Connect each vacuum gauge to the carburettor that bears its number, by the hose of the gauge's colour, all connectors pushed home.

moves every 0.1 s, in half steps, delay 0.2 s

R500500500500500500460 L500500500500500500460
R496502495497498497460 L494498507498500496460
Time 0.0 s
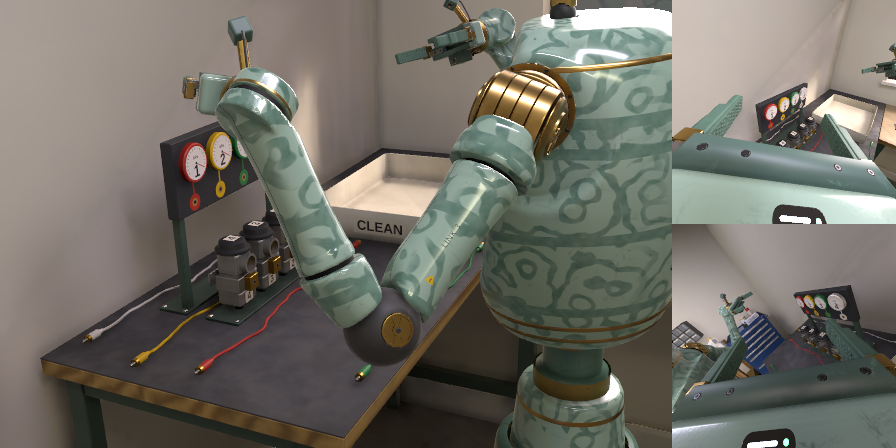C520 R536559641420507440446535577110e617616662 L462553525476507597595520522110e508612461

R487506490492496492460 L486494519494498492460
R474510481485492485476 L473492534490494487475
R464516472480490478500 L463490545487490480500
R458518464477488473500 L458492549485488476500
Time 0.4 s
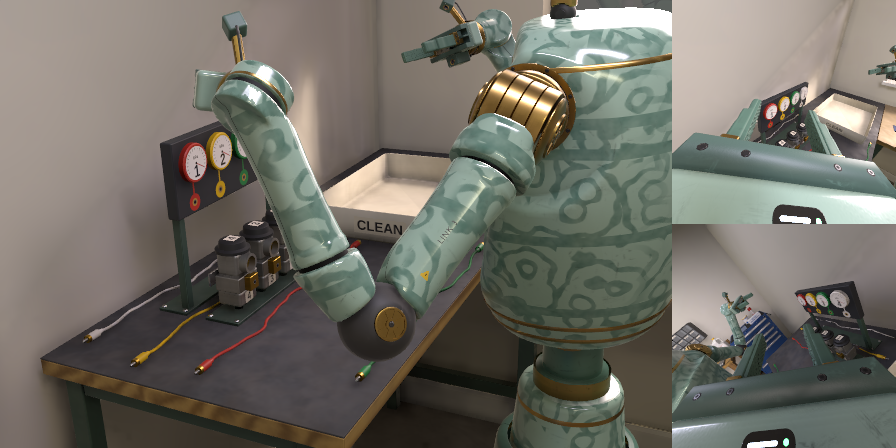C520 R535560640422508438446539574045e616615662 L460552528475511596596517523049e507610461

R457520457478488470500 L457494547484484474500
R458522455480488469500 L459498540484482474500e458448509
R461522451482488469500 L460502533485480476500e463454516
R461524450483488466500 L461506526488478477500
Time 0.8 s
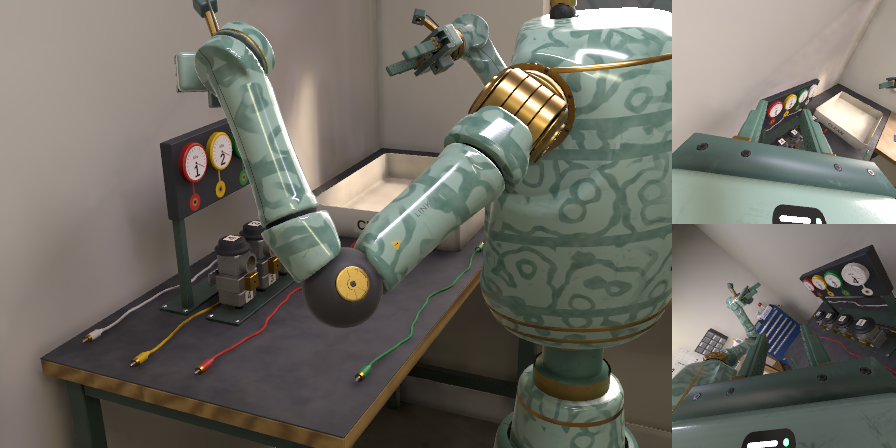C520 R525564631431513429451563560046e608613665 L450552539469528591595502531047e495596461

R463526446485490465500e448494501 L461510521489476479500
R465528445487490464500e446496497 L463512516489474479500
R468528442490490463500e446492497 L466514513490474478500
R470528441492492462500 L467516510491474480500
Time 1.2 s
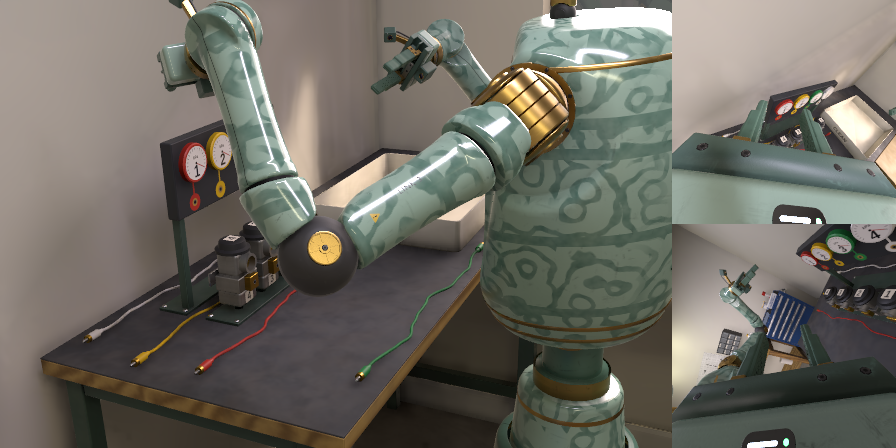C520 R517570619441521422464580548046e597612665 L442554544461542582588491547047e489588464

R474532440495494463500 L468518507494474481500
R475536439498494461500 L469520503494472481500
R478538440500494461500 L472524501494472481500
R481540443503496462500 L473524499495472483500
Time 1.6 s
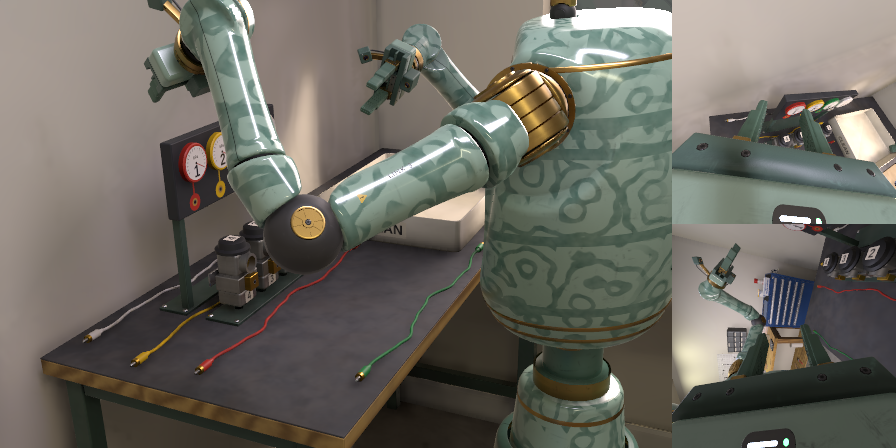C520 R511576608451530418482588543046e589610664 L435557545454552572577482561047e487584466

R486542443505498461500 L473526499496472482500
R489544446507502462500 L475528498496472482500e493482503
R490546448510502463500 L476532495496470482500e496476495
R493550453513504464500 L479532492497470484500e497476493
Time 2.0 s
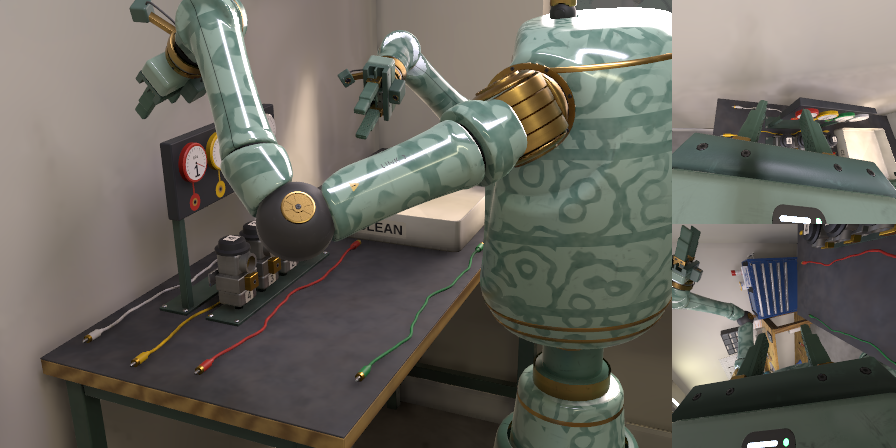C520 R507586595466546418510588546046e577607662 L429564545448562559558475578047e484580469

R495552459515506465500 L481534491497470484500e497480497
R499554463518508466500 L483538492497470484500e497480497
R500554470519508468500 L483538492497470484500e497484499
R500558476521510469500 L487540490498470486500e496488502
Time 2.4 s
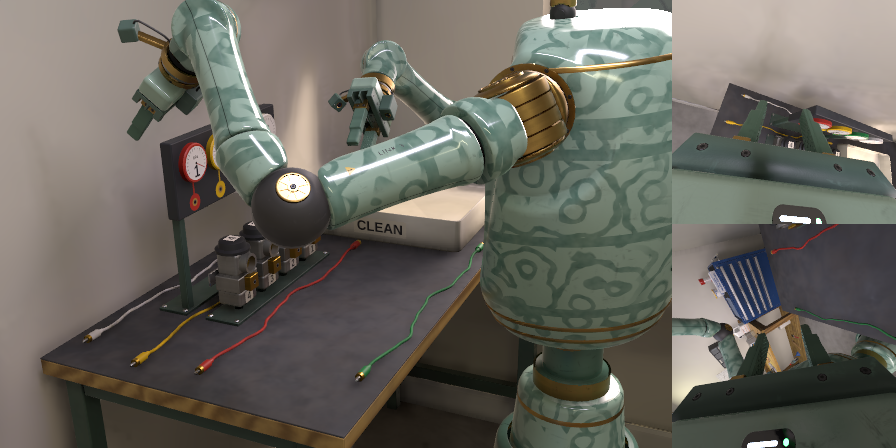C520 R506595587475560424531579553046e570605659 L425571544445569547539471588047e484576468

R500558480522512471500 L490542491500470485500e496486502
R503558488525514472500 L490546493500470485500e497488503
R504556494526516475500 L492546492498470486500e496490506
R505556502527516477500 L497548493498470486500e496490506
